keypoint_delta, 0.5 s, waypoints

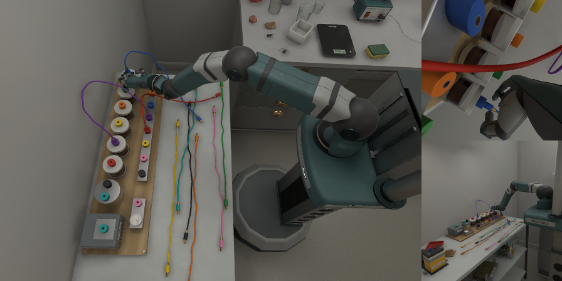R -290 875 739, -43 26 87, -90 -6 -43, 15, tips 15 26 106, 17 69 107, 7 43 67. Base. Camera 994, 5 90 44, 100 -6 0

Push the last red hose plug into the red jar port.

R618492433502499502494499498t502500501i500500501m500500507 B500500500
